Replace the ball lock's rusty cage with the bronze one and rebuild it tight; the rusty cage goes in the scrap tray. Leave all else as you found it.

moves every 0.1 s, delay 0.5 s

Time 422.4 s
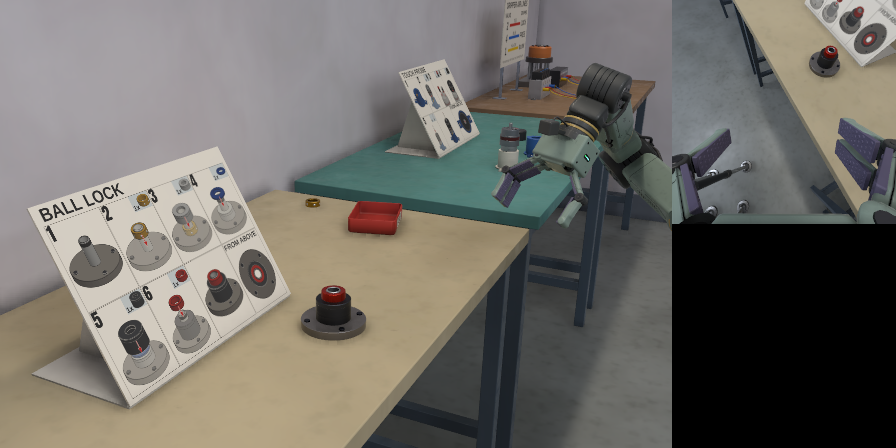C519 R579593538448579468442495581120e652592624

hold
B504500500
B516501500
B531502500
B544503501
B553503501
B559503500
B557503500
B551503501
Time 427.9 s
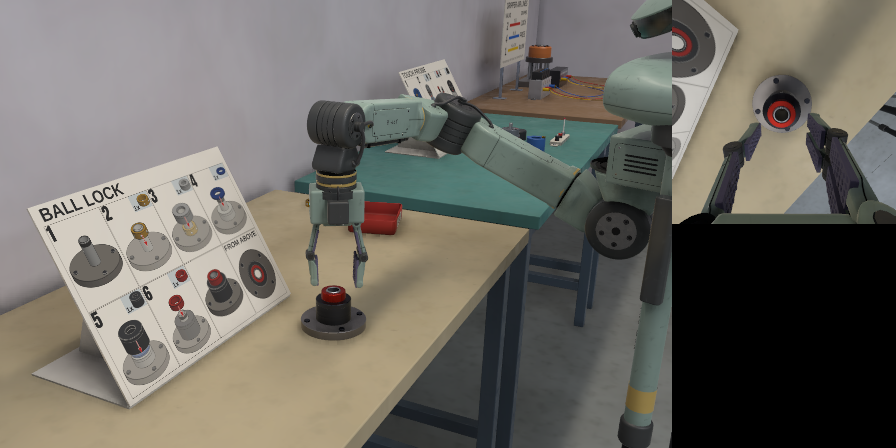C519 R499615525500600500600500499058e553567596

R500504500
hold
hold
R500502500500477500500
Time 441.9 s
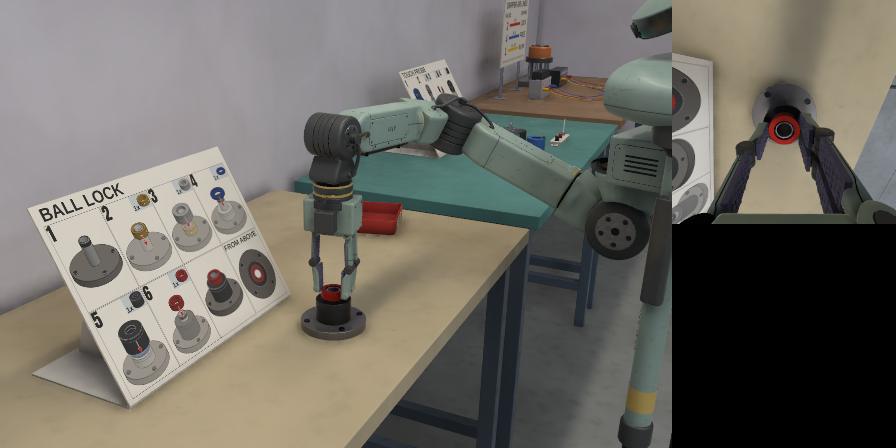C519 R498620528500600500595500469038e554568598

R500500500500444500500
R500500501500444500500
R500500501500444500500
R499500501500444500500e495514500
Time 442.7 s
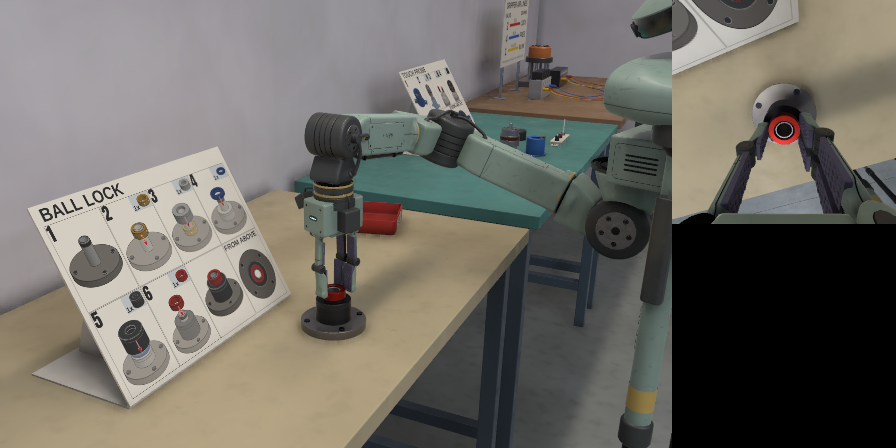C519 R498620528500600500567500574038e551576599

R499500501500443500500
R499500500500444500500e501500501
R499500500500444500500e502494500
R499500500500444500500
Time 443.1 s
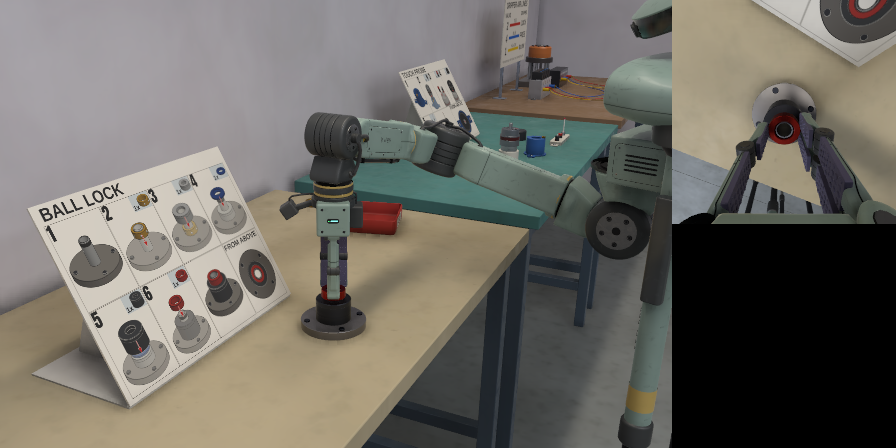C519 R498620528500600500490500600038e549581599

R499500500499444500500
R499500500499444500500e502496501
R499500500500444500500
R499500500500443500490
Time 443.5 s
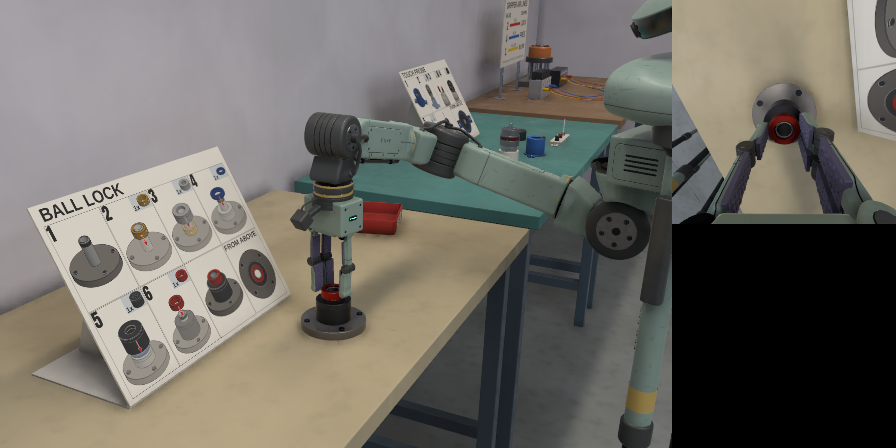C519 R498620528500600500420500560038e549580599

R499500500500444500500e500502501
R499500500500444500500e502494500
R499500500500445500500
R499500500500444500500
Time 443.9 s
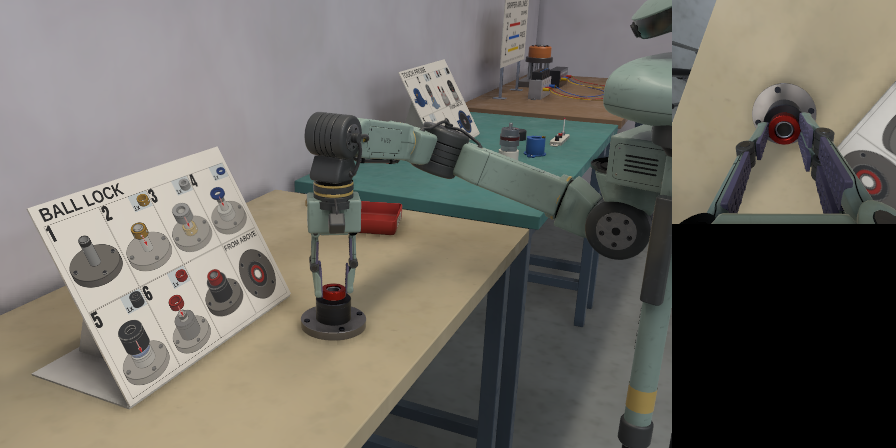C519 R498620528500600500401500483038e549580600

R500500500500443500500e501497500
R500500500500443500500
R500500500500445500500
R500500500500449500514
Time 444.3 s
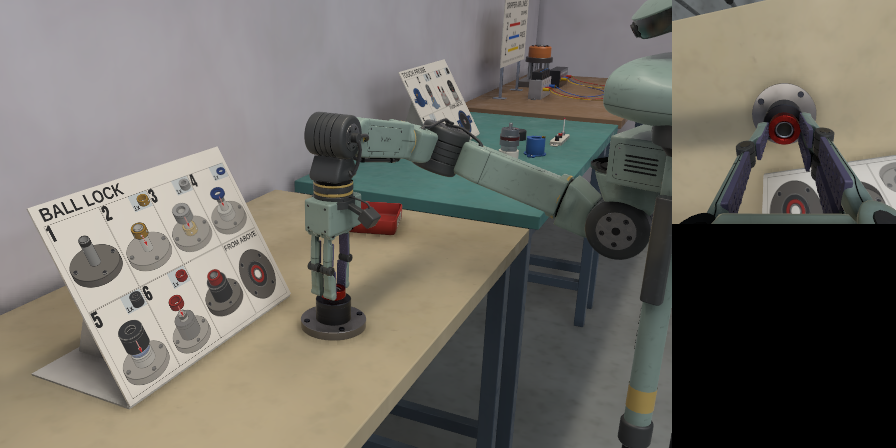C519 R498620528500600500447500415038e549580599

R500500500500466500508
hold
hold
R500500500500504500500
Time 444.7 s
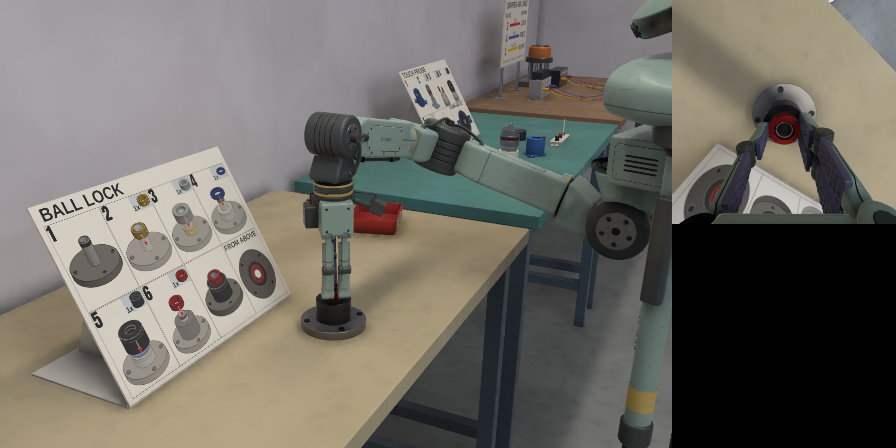C519 R498620528500600500527500404038e549580599

R500500500500523500500
R500500500500543500500
R500500500500554500500
R500500499500557500500
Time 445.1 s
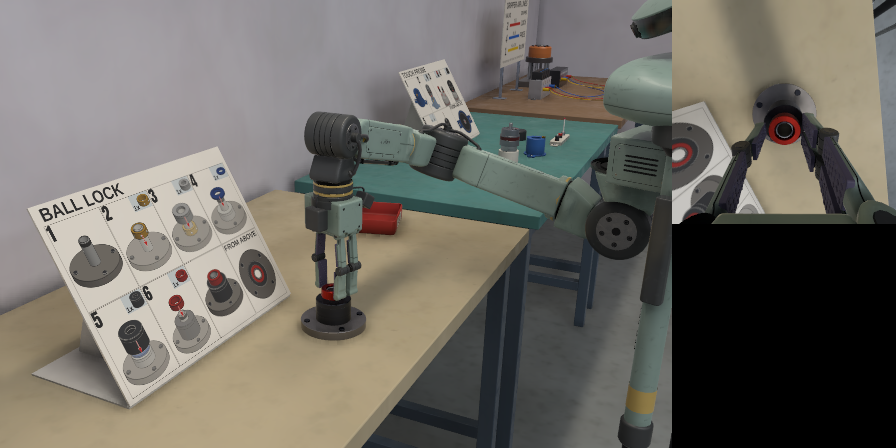C519 R498620528500600500569500428046e549582599

R500500500500557500500
R500500500499556500500
R500500501500557500500
R500500500500556500500e506484499
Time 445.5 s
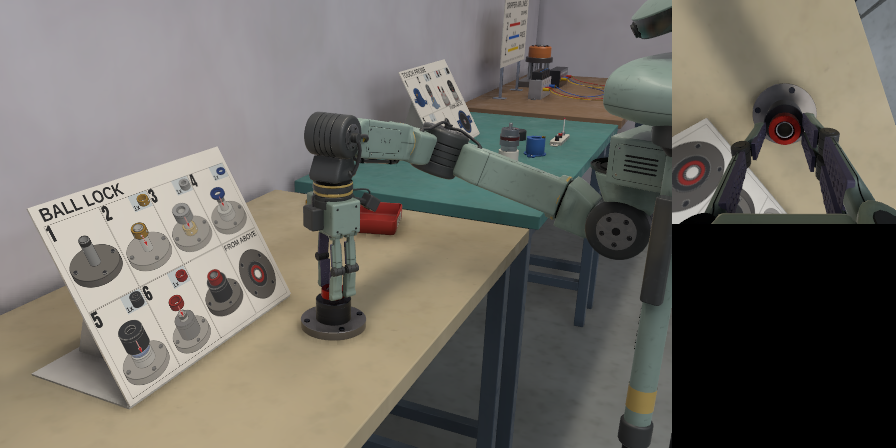C519 R498620528500600500544500410046e549581599

R500500500500555500500
R500500500500555500500
R500500500500555500500e501498500
R500500500500557500500
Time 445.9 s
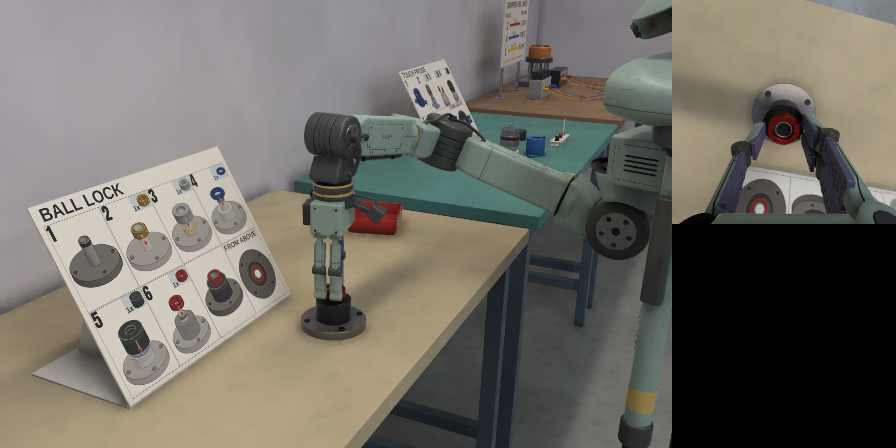C519 R498620528500600500463500407046e551577599

R500500500500556500500e501499501
R500499500500555501500e499503501
R500500499500556500500
R500500500500556500500e500500500
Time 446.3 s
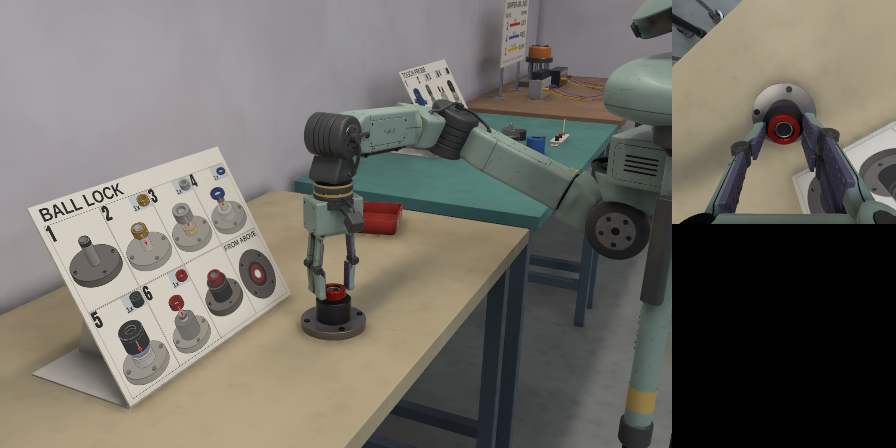C519 R498620528500600500407500464046e553570599

R500499500500555500500e499503501
R500500500500556500500
R500501500500556500500e499502500
R500500500500555500500
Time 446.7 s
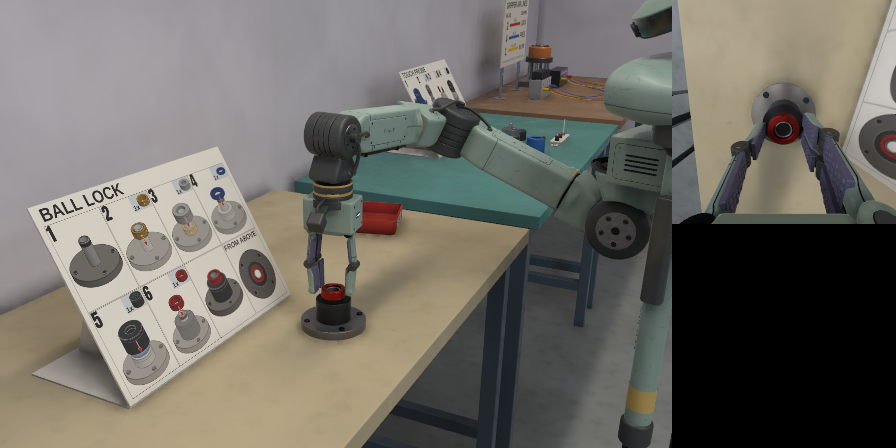C519 R498620528500600500410500544046e553570599

R500500500500554500500e499502500
R500499501501556500500e499502500
R500500500500556500500
R500501500500557500500e500501500
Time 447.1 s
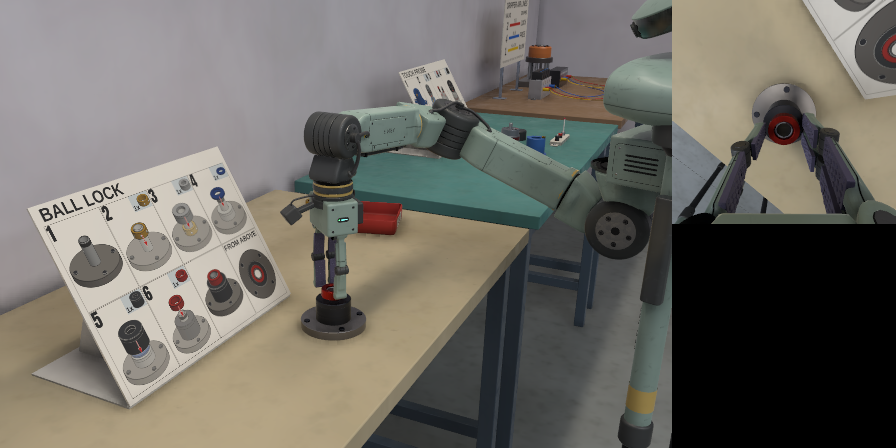C519 R498620528500600500472500596046e553570599

R500500500500557500500
R500500500500556500500e502495499
R500499500500556500500
R500500500500553500484
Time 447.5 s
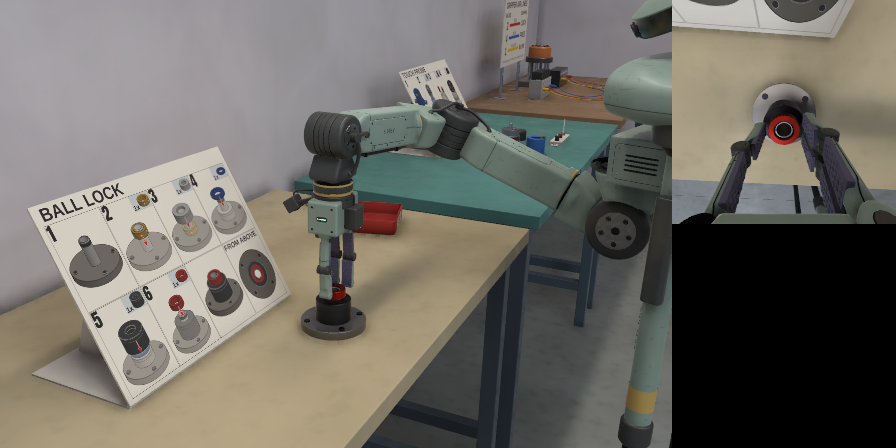C519 R498620528500600500551500586046e553571599

R499500500500534500500
R500500500500515500500
hold
hold
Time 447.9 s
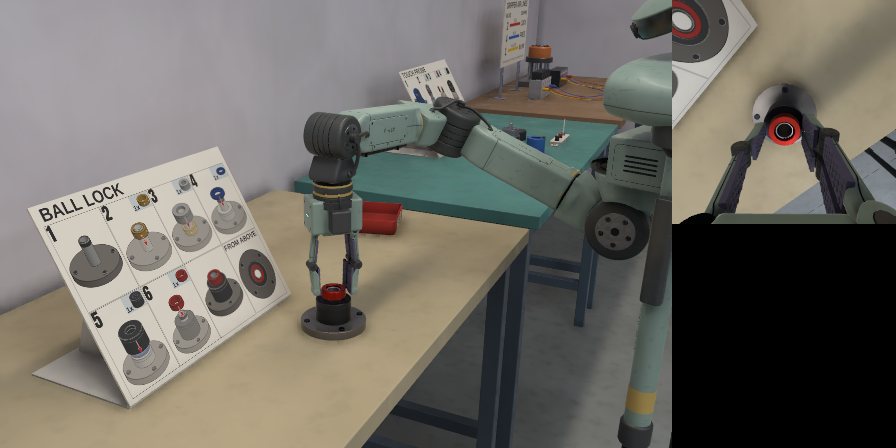C519 R498620528500600500598500521046e554569599

R500500500500500500500
hold
hold
R500500500500477500500
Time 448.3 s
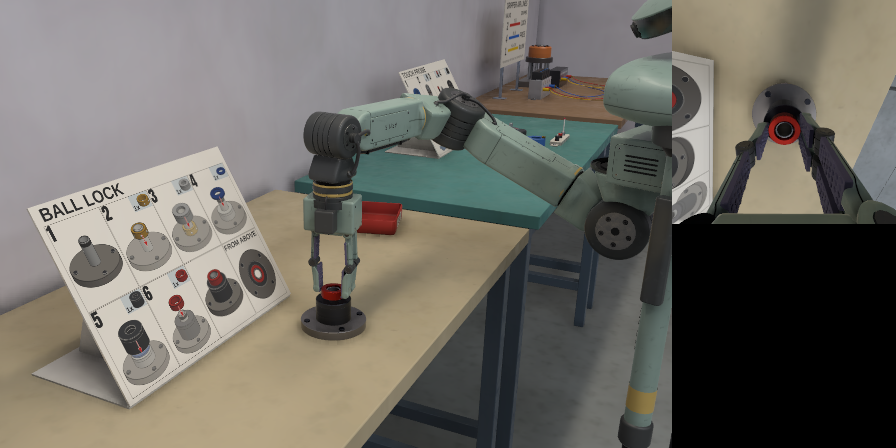C519 R498620528500600500595500470039e555565598

R500500500500454500500
R500500500500445500500
R500500500500444500500
R500500500500444500500
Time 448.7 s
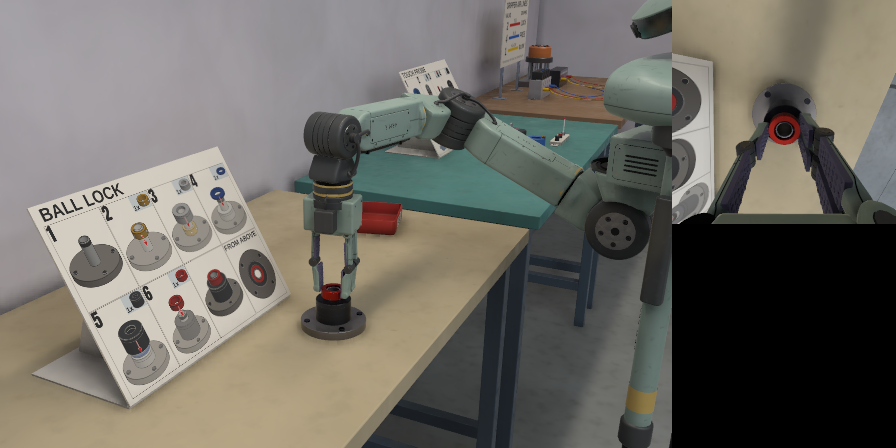C519 R498620528500600500595500469038e555565598

R500500500500444500500e494516502
R500500501500444500500
R500500501500444500500
R500500501500444500500
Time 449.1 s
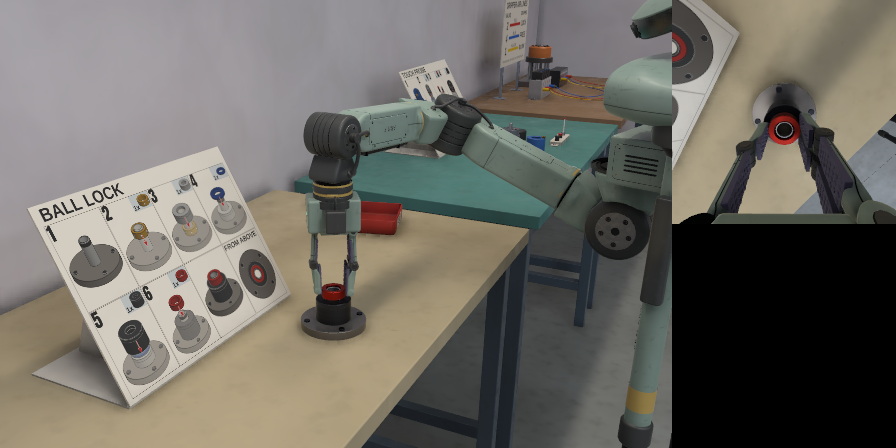C519 R498620528500600500598500521038e553569599

R499500501500444500500
R499500501500444500500
R499500501500444500500
R499500500500445500500e501499501
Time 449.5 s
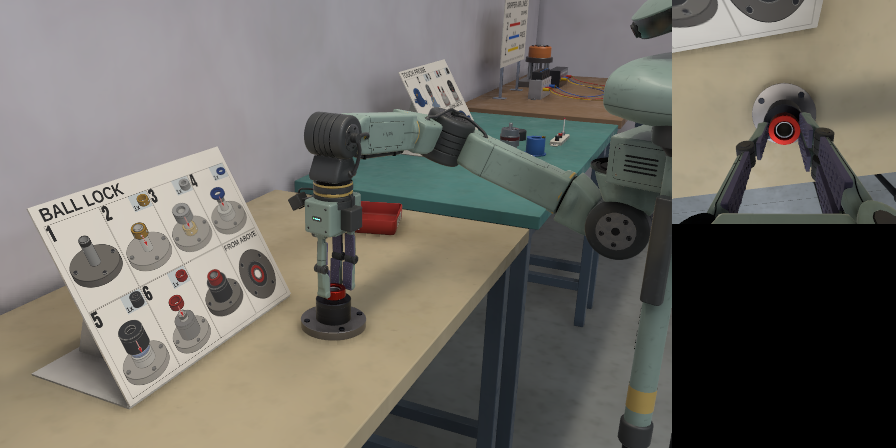C519 R498620528500600500551500586038e551575599

R499500500500444500500
R499500500500443500500
R499500500499445500500e501499501
R499500500499443500500e502495501
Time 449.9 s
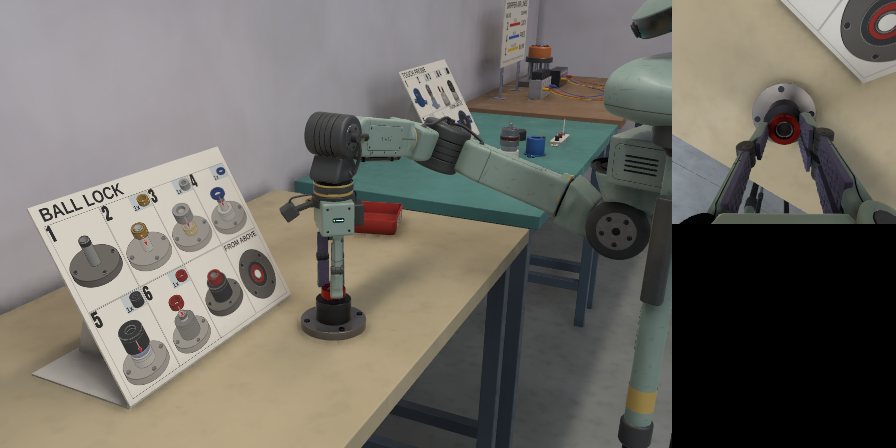C519 R498620528500600500471500596038e550579599

R499500500500444500500
R499500500500443500500e499503500
R499500500500443500500e501496499
R499500500500444500500
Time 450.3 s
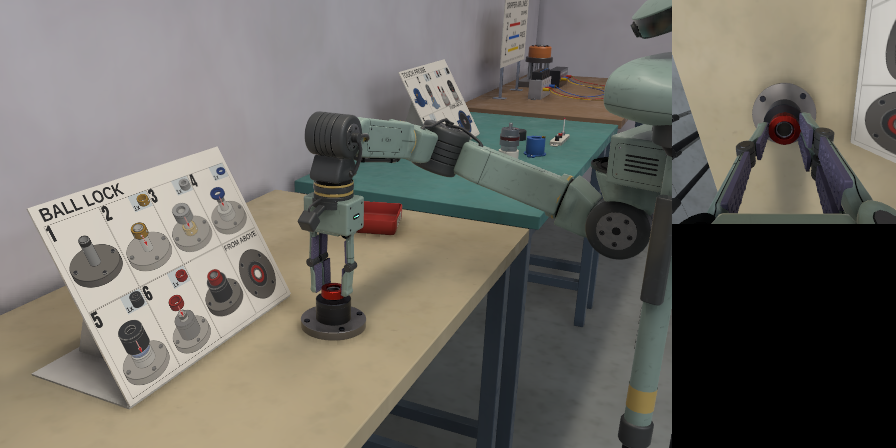C519 R498620528500600500410500544038e549581599

R499500500500445500500
R499500500500444500500e500500500
R499500500500444500500e502494500
R499500499500443500500
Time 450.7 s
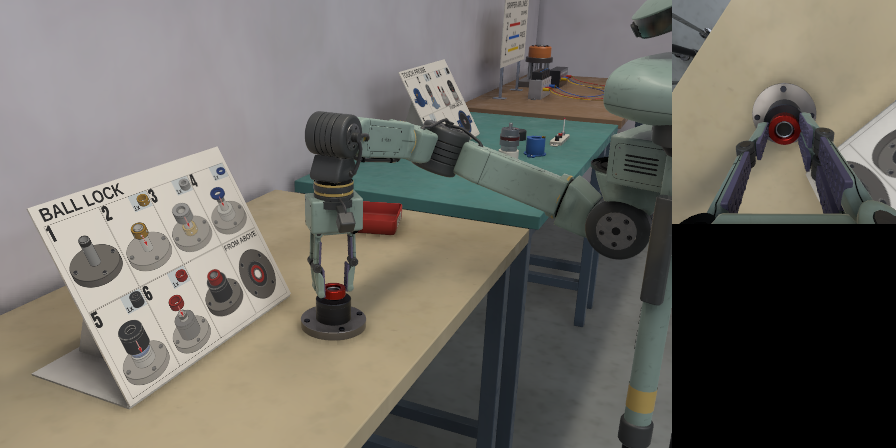C519 R498620528500600500407500464038e549580600

R500500500500444500500
R500500500500444500500
R500500500500447500515
R500500500500467500508
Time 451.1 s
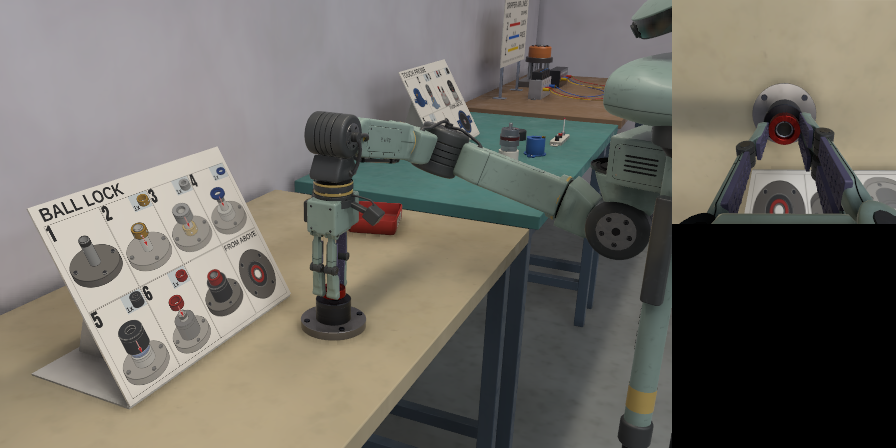C519 R498620528500600500463500407038e549580599

R500500500500488500500
R500500499
R500500499500504500500
R500500500500523500500
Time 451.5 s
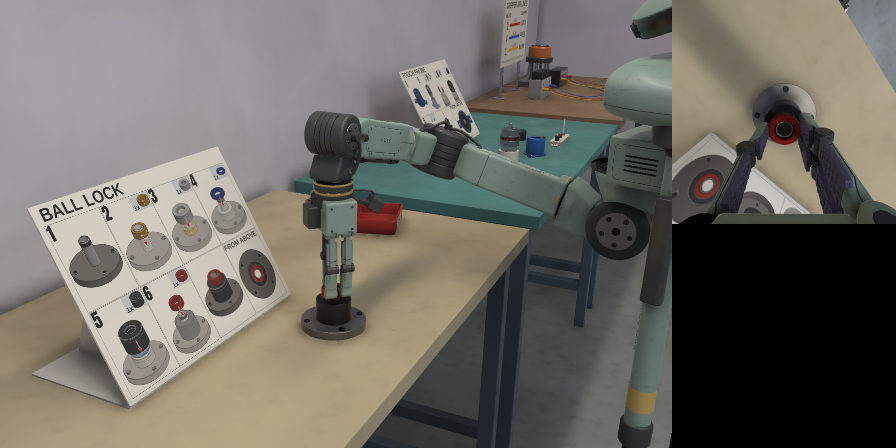C519 R498620528500600500543500410038e549582599

R500500500500544500500
R500500500500555500500
R500500500500555500500
R500500500500556500500
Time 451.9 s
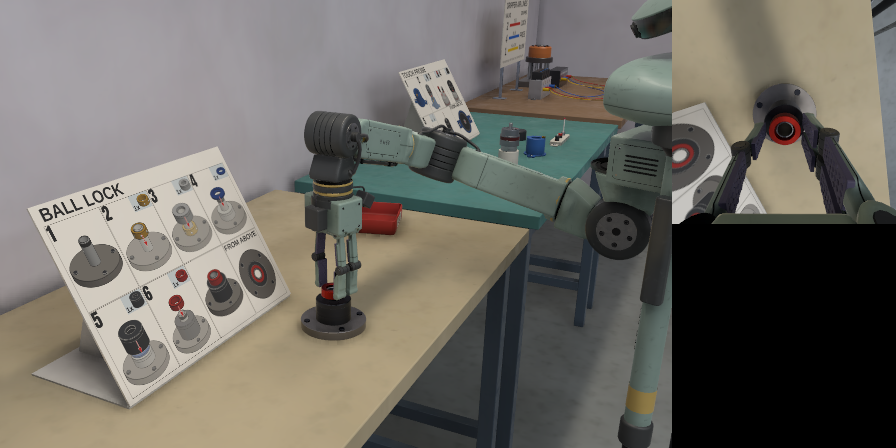C519 R498620528500600500568500427046e548583599

R500500500500556500500
R500500500499555500500
R500500501500557500500
R500500500500555500500
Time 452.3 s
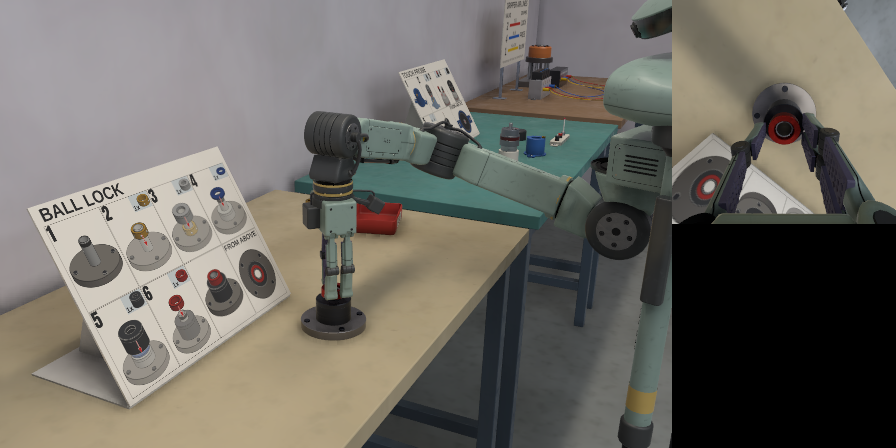C519 R498620528500600500522500402046e549581599

R500499500500555500500
R500499500500556500500
R500500500500557500500
R500500500500555500500e501499501
